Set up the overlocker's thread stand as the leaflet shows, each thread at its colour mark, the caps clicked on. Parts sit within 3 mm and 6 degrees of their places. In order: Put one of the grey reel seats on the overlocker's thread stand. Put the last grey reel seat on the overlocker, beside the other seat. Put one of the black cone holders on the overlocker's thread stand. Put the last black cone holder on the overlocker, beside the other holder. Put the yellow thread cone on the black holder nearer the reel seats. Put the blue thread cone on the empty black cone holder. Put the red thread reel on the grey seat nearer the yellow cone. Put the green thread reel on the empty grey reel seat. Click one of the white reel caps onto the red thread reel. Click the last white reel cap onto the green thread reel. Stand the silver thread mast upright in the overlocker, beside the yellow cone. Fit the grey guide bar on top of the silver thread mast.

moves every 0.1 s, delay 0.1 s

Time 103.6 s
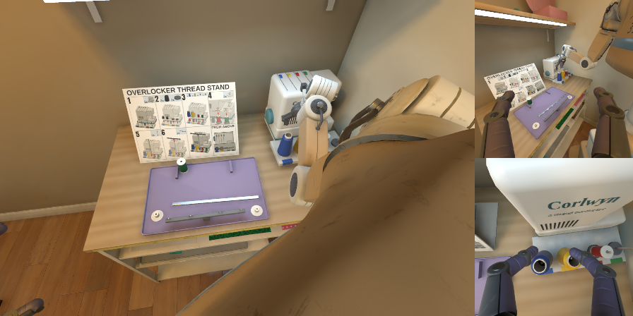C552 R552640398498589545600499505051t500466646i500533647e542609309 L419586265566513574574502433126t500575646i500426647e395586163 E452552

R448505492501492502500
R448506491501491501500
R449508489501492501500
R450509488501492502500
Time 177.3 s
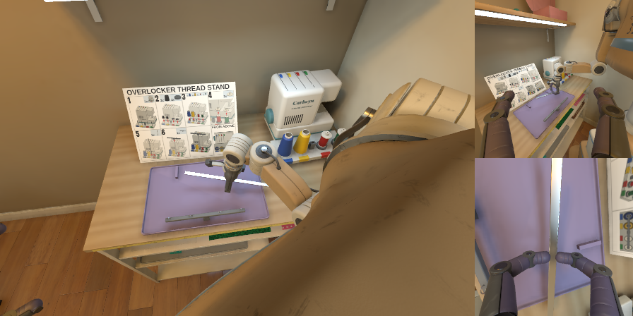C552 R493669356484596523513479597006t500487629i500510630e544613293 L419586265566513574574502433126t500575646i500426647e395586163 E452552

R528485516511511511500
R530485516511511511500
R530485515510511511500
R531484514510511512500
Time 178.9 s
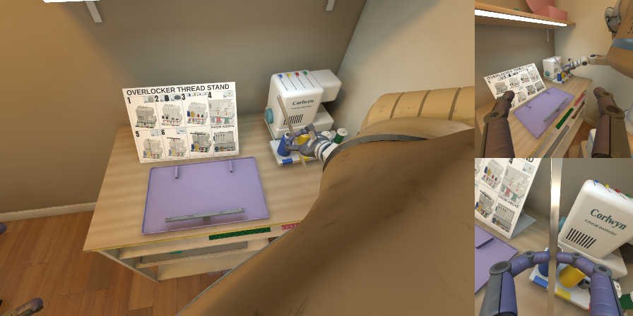C552 R551639382464541584584475548006t500487629i500510630e577605268 L419586265566513574574502433126t500575646i500426647e395586163 E452552

R541475520510509514500
R539478521511509513500
R535482521511509513500
R529488519511508513500
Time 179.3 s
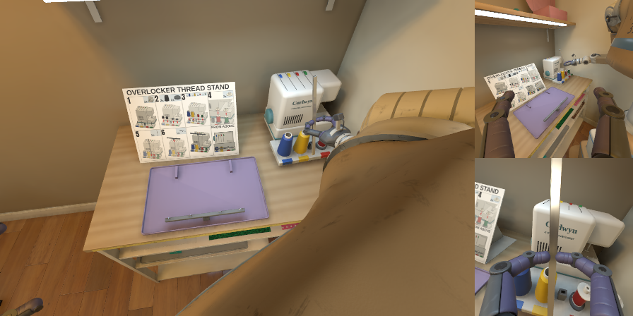C552 R568628391469521593593487534006t500487629i500510630e579604272 L418586265566513574574502433126t500575646i500426647e395586163 E452552

R524492518512508512500
R518497514510507509500
R511500509507505506500
R505499504504503504500
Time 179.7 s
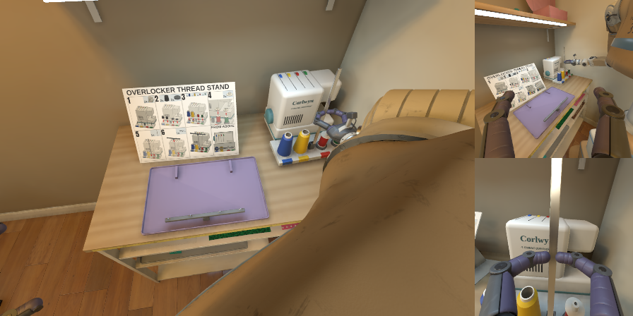C552 R578626399477502597597498523006t500487629i500510630e576606279 L418586265566513574575502433126t500575646i500426647e395586163 E452552

hold
R501499499
hold
hold
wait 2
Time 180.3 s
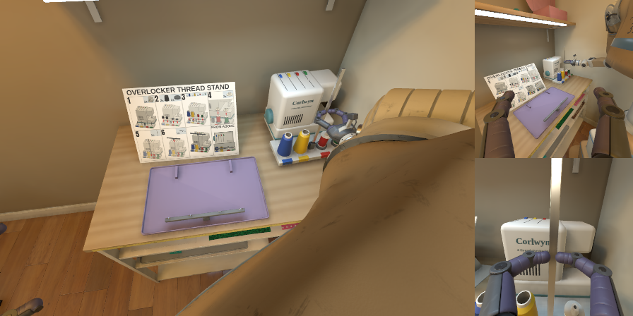C552 R579626399479500598598500521006t500487629i500510630e575607280 L418586265566513574574502433126t500575646i500426647e395586163 E452552

R500498499
R499498498
hold
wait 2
R501500499
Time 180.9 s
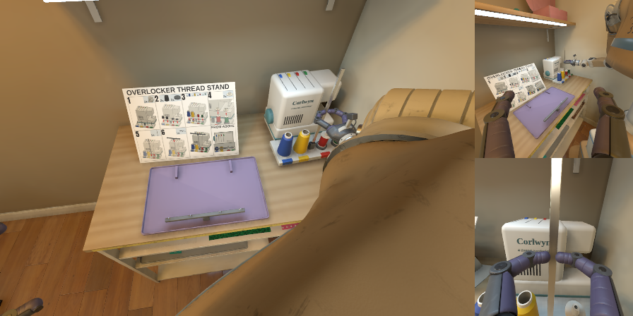C552 R578626399479500598598500521006t500487629i500510630e574607280 L418586265566513574574502433126t500575646i500426647e395586163 E452552

R501502500
R501504500
R500504499
R500504499
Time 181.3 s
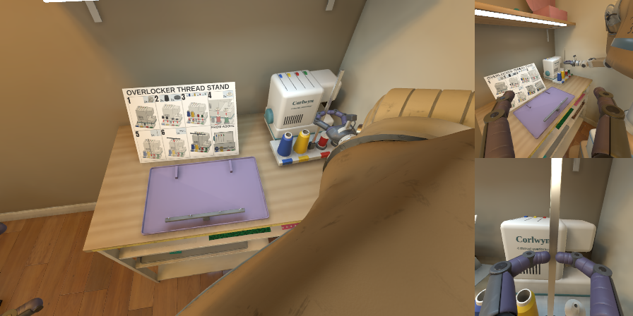C552 R579627399479500598598500521006t500487629i500510630e575607281 L418586265566513574574502433126t500575646i500426647e395586163 E452552

R500504499
R500504499
R500505499
R501505499
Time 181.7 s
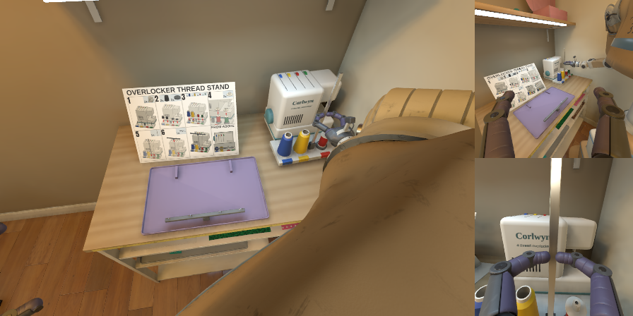C552 R578630399479500598598500521006t500487629i500510630e574607282 L418586265566513574574502433126t500575646i500426647e395586163 E452552

R501504499
R500504498
R500504498
R501505498
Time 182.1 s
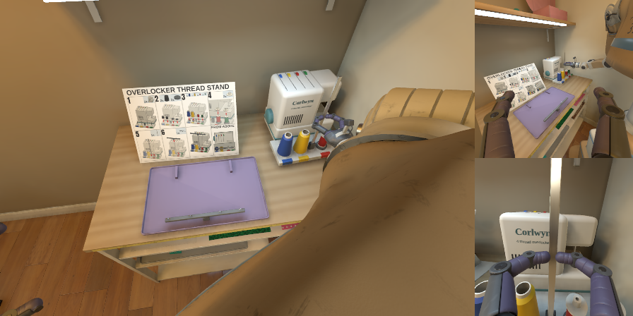C552 R578632399479500598598500521006t500487629i500510630e574607282 L418586265566513574574502433126t500575646i500426647e395586163 E452552

R501504499
R500504499
R500504499
R500504499
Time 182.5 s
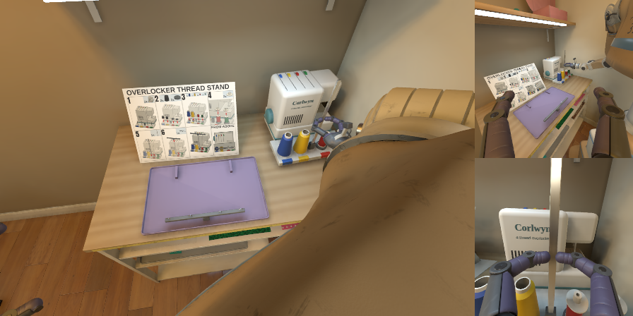C552 R579635399479500598598500521006t500487629i500510630e574607283 L418586265566513574574502433126t500575646i500426647e395586163 E452552

R501505499
R501505499
R500504499
R500498499t500511494i500482487
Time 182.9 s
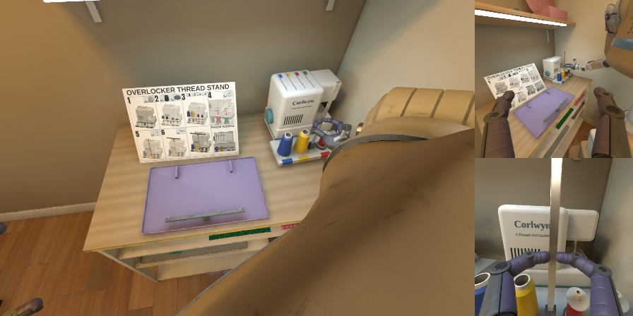C552 R579637400479499598598500521006t500487629i500510630e574607285 L419586265566513574574502433126t500575646i500426647e395586163 E452552

hold
R501498499
hold
hold
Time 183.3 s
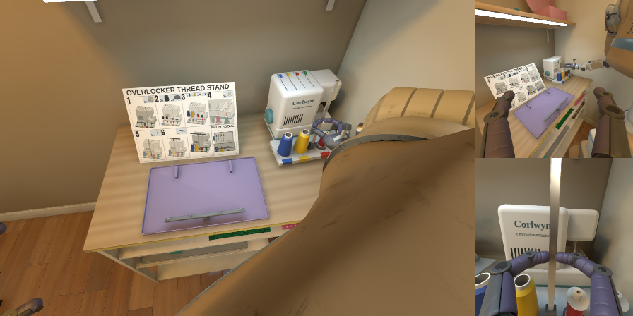C552 R578637399479500598598500521006t500487630i500510630e574607284 L418586265566513574574502433126t500575646i500426647e395586163 E452552

hold
Rt500509495i500484489
Rt500504498i500493496
Rt500499500i500501500
Rt500497500i500503500
Rt500495500i500505500
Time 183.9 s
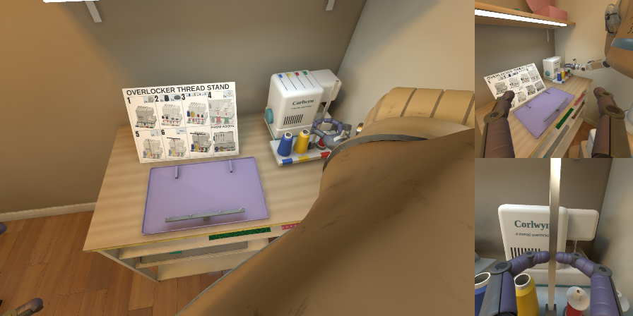C552 R579637399479500598598500521007t500487630i500510630e574607285 L419586265566513574574502433126t500575646i500426647e395586163 E452552

Rt500490501i500512501
hold
Rt500495500i500508500
hold
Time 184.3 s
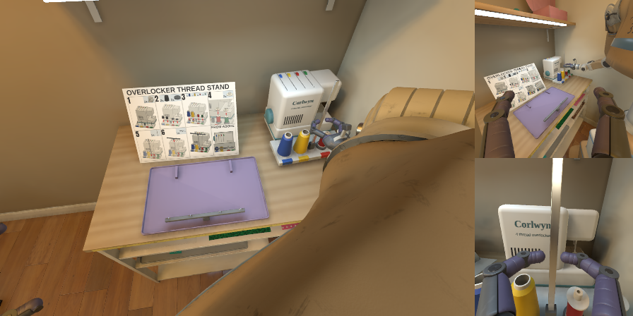C552 R579637399479500598598500521025t500478630i500519631e574607285 L419586265566513574574502433126t500575646i500426647e395586163 E452552

hold
hold
hold
R501498498
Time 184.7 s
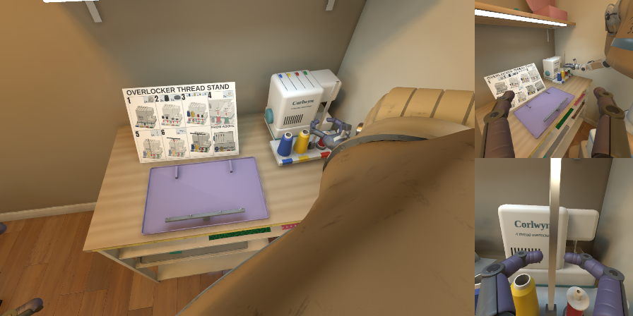C552 R579637399479500598598500521030t500476630i500523630e574607285 L419586265566513574574502433126t500575646i500426647e395586163 E452552

R502498490
R503499479
R495502472500496499500
R483506468499492498500
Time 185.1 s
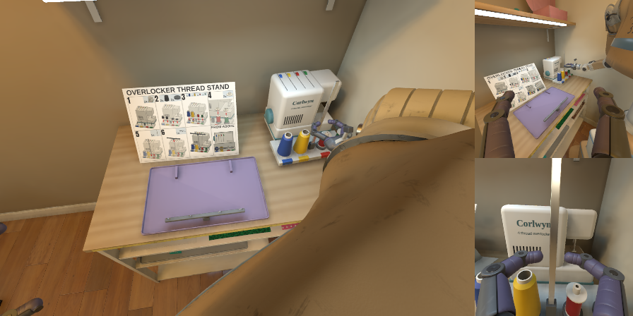C552 R579637395479500598598500521030t500476630i500523630e574607280 L419586265566513574574502433126t500575646i500426647e395586163 E452552

R471509467498489498500
R465510467497487498500
R463511467496486497500
R462512466496485497500
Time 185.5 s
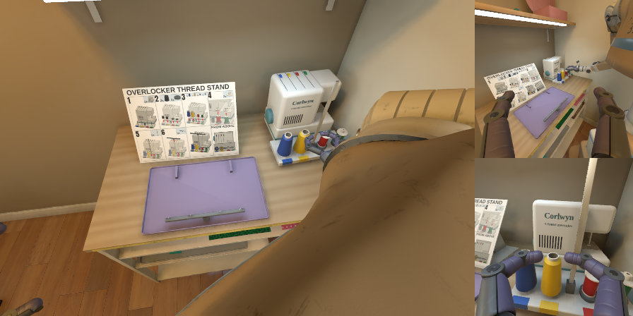C552 R568641382465504594594498535030t500476630i500523630e575606271 L418586265566513574574502433126t500575646i500426647e395586164 E452552

R461511466496485498500
R462510467495486498500
R462509467494487497500
R462509466494487497500
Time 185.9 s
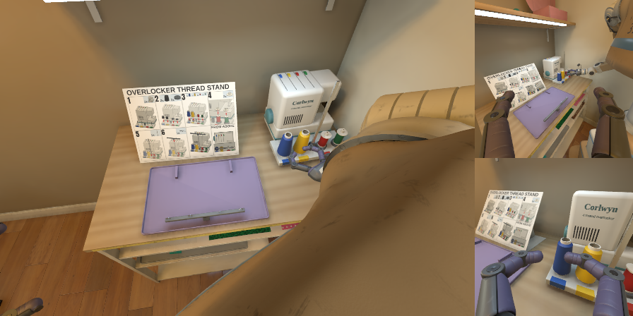C552 R550646367447512584584497554030t500476630i500523630e576604264 L418586265566513574574502433126t500575646i500426647e395586164 E452552

R462508466495487496500
R462507467495487496500
R468505473495489497500
R477504479496492498500
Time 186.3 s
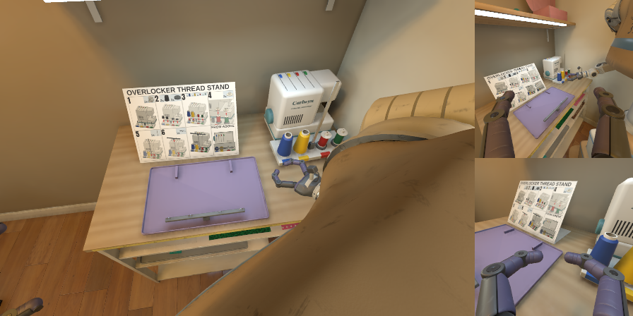C552 R533650353434522572573498568030t500476630i500523630e576601257 L418586265566513574574502433126t500575646i500426647e395586164 E452552

R487502487
R495500495499498500500
hold
hold
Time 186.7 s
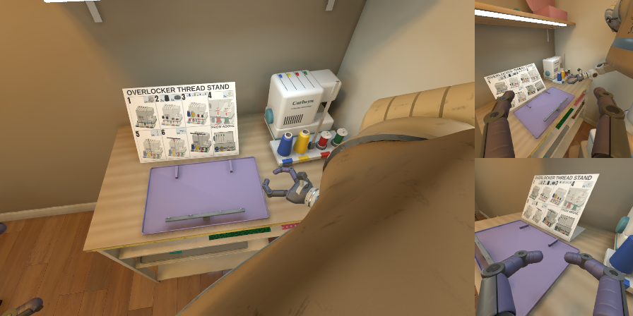C552 R526652347429526566568499574030t500476630i500523630e576601255 L418586265566513574574502433126t500575646i500426647e395586164 E452552

R502499500
hold
hold
R502499500
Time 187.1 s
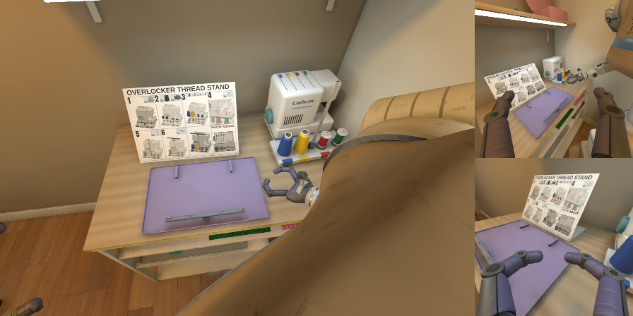C552 R526652347429526565568500574030t500476630i500523630e576601256 L418586265566513574574502433126t500575646i500426647e395586164 E452552

hold
hold
hold
hold
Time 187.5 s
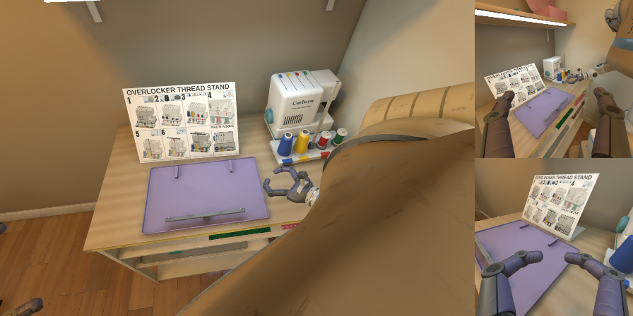C552 R526652347429526565568500574030t500476630i500523630e576601256 L418586265566513574574502433126t500575646i500426647e395586164 E452552

hold
B500500497
B500500492
B500500485
B500500479
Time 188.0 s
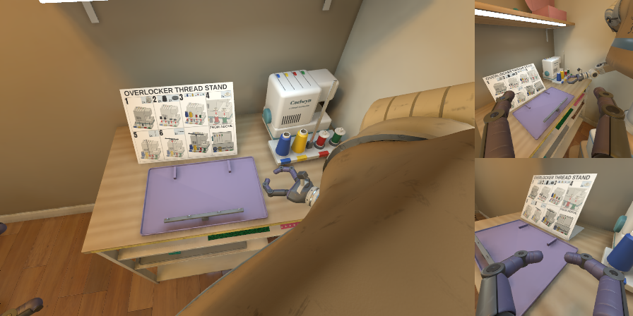C552 R526652347429526565568500574030t500476630i500523630e576601256 L418586265566513574574502433126t500575646i500426647e395586163 E452552

B500500471
B500500465
B500500459
B499500453
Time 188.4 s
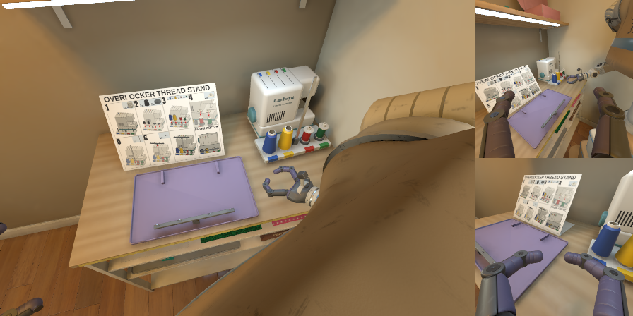C552 R526652347429526565568500574030t500476630i500523630e576601257 L418586265566513574574502433126t500575646i500426647e396586162 E452552

B499500447
B500501441
B500501437
B500500431
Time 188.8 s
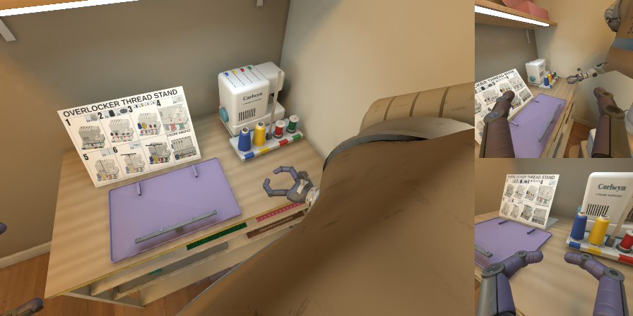C552 R526652347429526565568500574030t500476630i500523630e575601258 L418586265566513574574502433126t500575646i500426647e396586161 E452552

B500500429
B500500425
B499500422
B499500418
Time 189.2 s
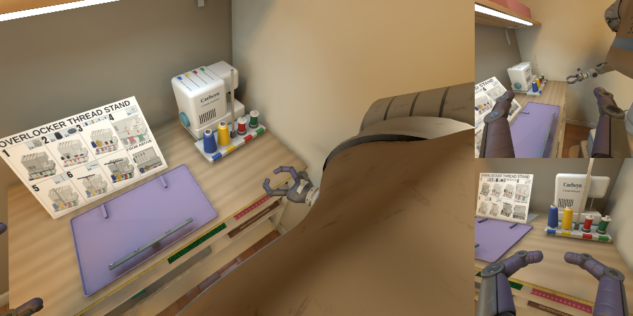C552 R526652347429526565567500574030t500476630i500523630e576601258 L419586265566513574574502433126t500575646i500426647e397586161 E452552

B499501416
B500501414
B500500415
B500500413
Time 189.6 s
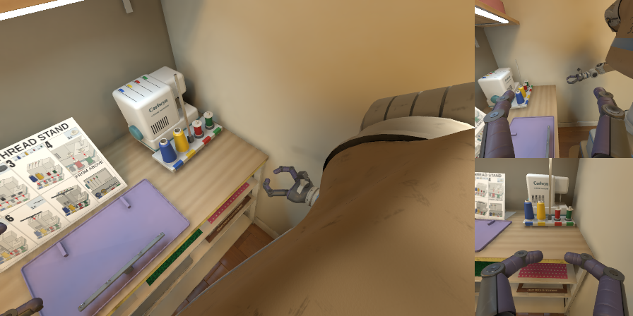C552 R526652347429526565567500574030t500476630i500523630e575601259 L418586265566513574574502433126t500575646i500426647e397586160 E452552

B499500414
B499500414
B500500417
B500501419
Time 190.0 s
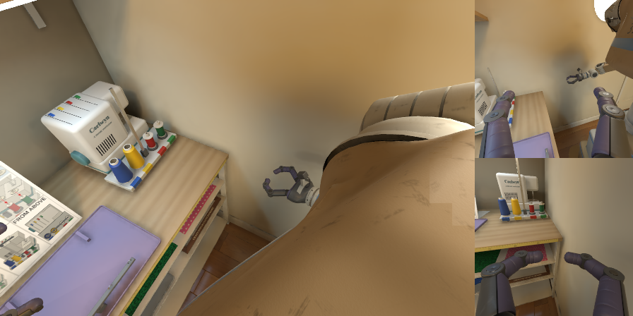C552 R526652347429526565567500574030t500476630i500523630e575601258 L419586265566513574574502433126t500575646i500426647e397586160 E452552

B499501420
B499500424
B500500427
B500500431
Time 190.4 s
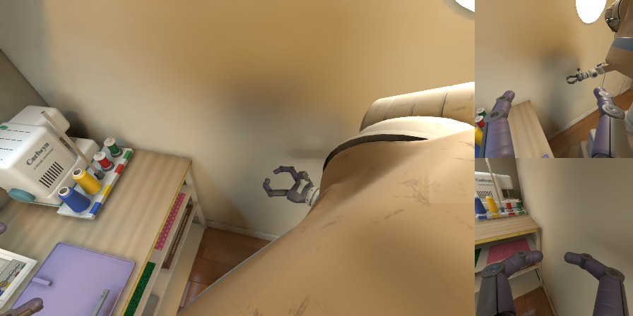C552 R526652347429526565567500574030t500476630i500523630e576601258 L419586265566513574574502433126t500575646i500426647e397586161 E452552

B500500435
B500500441
B500501444
B499501451
